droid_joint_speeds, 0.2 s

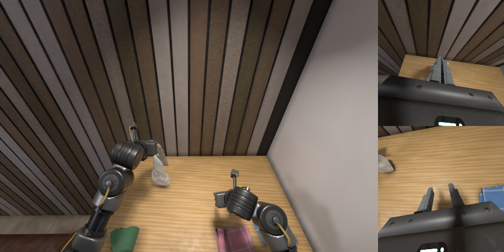R joints 9 10 -21 116 -39 -86 56, 501 -143 960, 57 6 -82, 13 -99 1, 37. L joints 23 6 -19 112 0 -78 18, 646 165 1117, 82 -10 -56, -9 -100 4, 3. Torso joints 901. Base. Head 0 38. Camera 137 1 1609, 79 0 -62, 0 -100 0

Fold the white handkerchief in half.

[0.01, 0.01, -0.03, -0.01, 0.01, -0.01, 0.02, 0.66, 0.14, 0.02, -0.24, 0.18, 0.03, -0.11, 0.01, 0.95, 0.000, 0.000, 0.000, 0.00, 0.00, 0.00]
